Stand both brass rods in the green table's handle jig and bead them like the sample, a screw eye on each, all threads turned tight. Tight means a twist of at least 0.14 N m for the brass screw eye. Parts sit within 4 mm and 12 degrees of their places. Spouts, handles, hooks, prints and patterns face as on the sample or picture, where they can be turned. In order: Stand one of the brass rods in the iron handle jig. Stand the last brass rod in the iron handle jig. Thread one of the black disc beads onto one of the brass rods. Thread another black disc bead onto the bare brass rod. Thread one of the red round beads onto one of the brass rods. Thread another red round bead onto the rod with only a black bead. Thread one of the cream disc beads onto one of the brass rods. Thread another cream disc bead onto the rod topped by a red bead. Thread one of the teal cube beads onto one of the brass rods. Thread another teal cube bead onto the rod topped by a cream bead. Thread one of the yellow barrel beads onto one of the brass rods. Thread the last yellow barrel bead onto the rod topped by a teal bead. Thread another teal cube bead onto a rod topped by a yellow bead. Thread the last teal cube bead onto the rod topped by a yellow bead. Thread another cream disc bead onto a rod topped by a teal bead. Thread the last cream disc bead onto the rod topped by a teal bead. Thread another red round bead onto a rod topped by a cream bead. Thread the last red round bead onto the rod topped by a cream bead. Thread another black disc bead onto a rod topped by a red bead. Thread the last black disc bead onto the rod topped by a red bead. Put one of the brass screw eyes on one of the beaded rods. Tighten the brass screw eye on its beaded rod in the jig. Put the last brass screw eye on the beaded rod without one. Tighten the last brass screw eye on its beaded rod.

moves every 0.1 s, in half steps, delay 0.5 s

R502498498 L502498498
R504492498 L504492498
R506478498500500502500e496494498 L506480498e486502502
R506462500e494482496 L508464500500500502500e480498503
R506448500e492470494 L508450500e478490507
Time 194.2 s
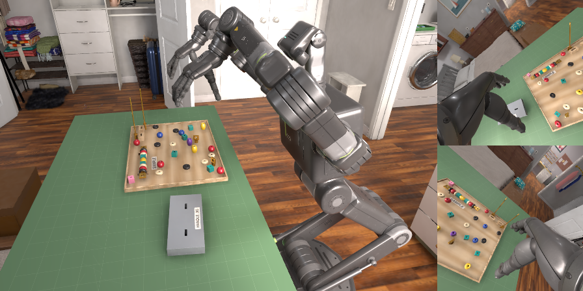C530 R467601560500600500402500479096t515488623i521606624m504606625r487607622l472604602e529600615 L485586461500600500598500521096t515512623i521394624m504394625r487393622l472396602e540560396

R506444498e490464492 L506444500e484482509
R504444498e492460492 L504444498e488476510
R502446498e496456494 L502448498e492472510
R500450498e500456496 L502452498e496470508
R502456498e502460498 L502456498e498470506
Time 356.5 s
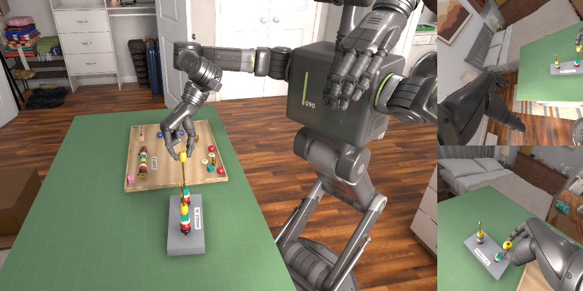C530 R476612426513595472410500457009t515529624i516561625m507545562r490543556l478542551e472573528 L559553386500600500577500564096t515512623i521394624m504394625r487393622l472396602e636544367

R500548502
R500576502e500530500
R500584502e500534500
R500580502e500534502
R502566502e500532500
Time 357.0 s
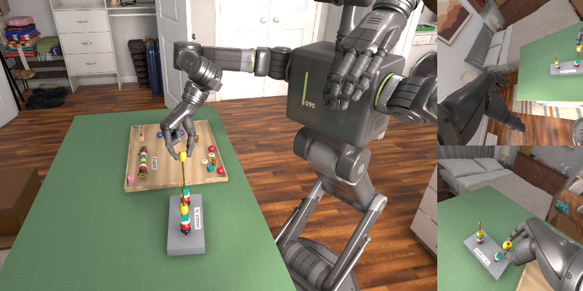C530 R476611427513595472410500457009t516530624i515561625m507545562r490543556l478542551e472573528 L559553386500600500577500564096t515512623i521394624m504394625r487393622l472396602e636544367

R500534502
R500514502
hold
hold
Rt500511497
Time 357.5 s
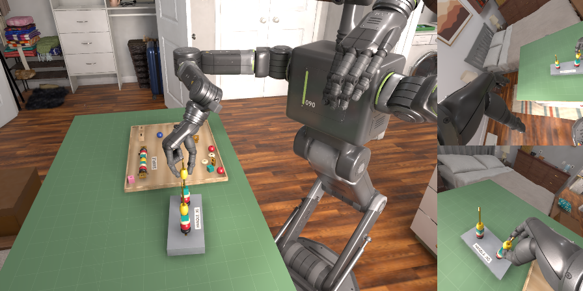C530 R476628427513595472410500457009t516530624i515561625m507545562r490543556l478542551e472580528 L559553386500600500577500564096t515512623i521394624m504394625r487393622l472396602e636544367

Rt500506499i501495499
R500500500t501500500i500499500
R500502500t500499500i500501500
R500504502t500498500i500501500
R500504502t500498500i500502500
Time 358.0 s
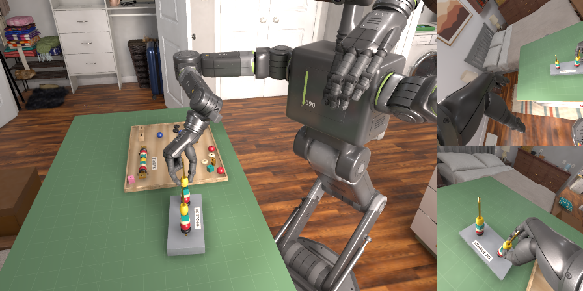C530 R476633427513595472410500457009t516530624i515561625m507545562r490543556l478542551e472583528 L559553386500600500577500564096t515512623i521394624m504394625r487393622l472396602e636544367

R500504502t500498500i500503500
R494494512t500498500i500504500m500500501r500499501l500500501
R485478532t499499500m500499505r500498504l500499504
R476468559t499499500i500503500m500498507r500499503l500499503
R475474585m500498508r500499506l501498505
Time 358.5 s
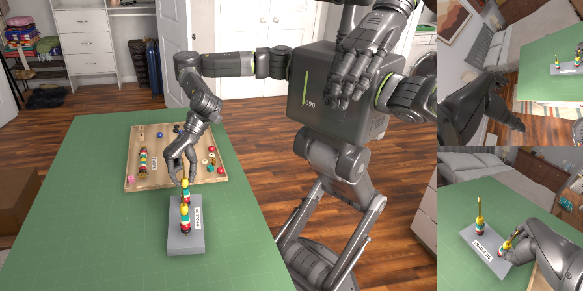C530 R476633427513595472410500457012t516527624i515563626m507545562r490543556l478542551e472583528 L559553386500600500577500564096t515512623i521394624m504394625r487393622l472396602e636544367

R479488605m500498504l500500503
R488502614m499500503r500500504l500500503
R494512618r500500502l500500502
R496514616m500501502r500500502
R496514616
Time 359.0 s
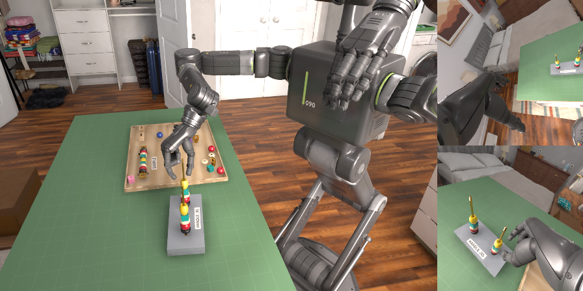C530 R473630434513595472410500457015t516525624i515568626m507543568r490542559l478541554e472582534 L559553385500600500577500564096t515512623i521394624m504394625r487393622l472396602e636544367

R496514614m500501502r500499501l501500501
R496516614
R496516614l501499501
R496516614
R496514614502502500500e599488589
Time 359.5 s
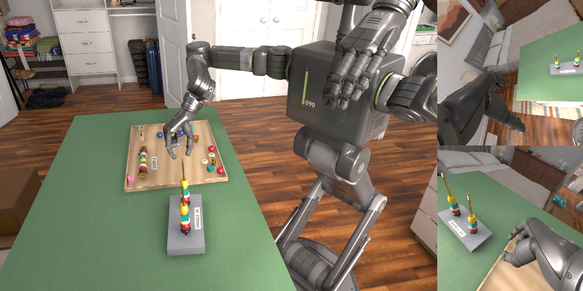C530 R471631461513595472409500458016t516525624i515569626m506543573r490541565l478540558e480582562 L559553386500600500577500564096t515512623i521394624m504394625r487393622l472396602e636544367

R496514614
R496514612
R496516612
R494516614
R494516614e597474533
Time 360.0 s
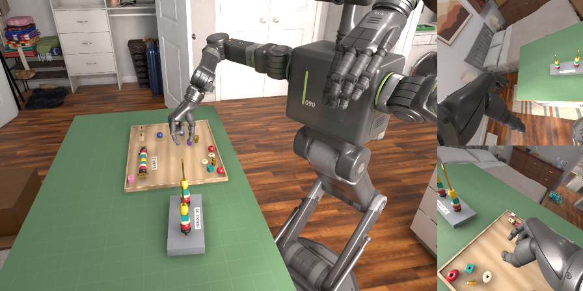C530 R470635489513595472409500458016t516525624i515569626m506544574r490540566l479539560e500579587 L559553386500600500577500564096t515512623i521394624m504394625r487393622l472396602e636544367

R494514614e589474525
R494516612e583478521
R494514612500500500500e572486512
R497518610e568506510
R495518606e564524510
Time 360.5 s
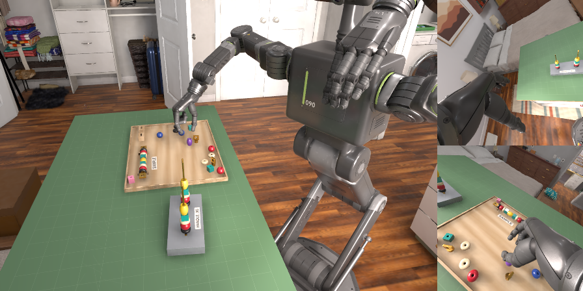C530 R470639516513595472409500458016t515525624i515569626m506544574r490540566l479539560e526575603 L559553386500600500577500564096t515512623i521394624m504394625r487393622l472396602e636544367

R497526590
R496538566
R499536538
R497520516
hold
